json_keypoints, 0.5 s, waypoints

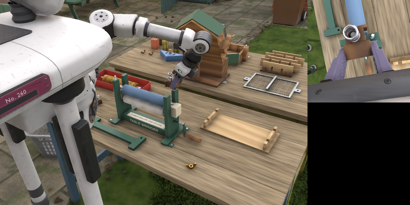R 692 -90 1059, 2 50 -87, 100 -5 0, 43. Base. Camera -217 -623 1636, 69 49 -53, 55 -83 -6
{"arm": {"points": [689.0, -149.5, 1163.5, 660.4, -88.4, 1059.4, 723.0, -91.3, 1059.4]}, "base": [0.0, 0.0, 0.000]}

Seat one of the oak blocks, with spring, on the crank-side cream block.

{"arm": {"points": [688.6, -149.8, 1125.4, 665.0, -88.9, 1021.3, 717.7, -91.3, 1021.3]}, "base": [0.0, 0.1, 0.000]}
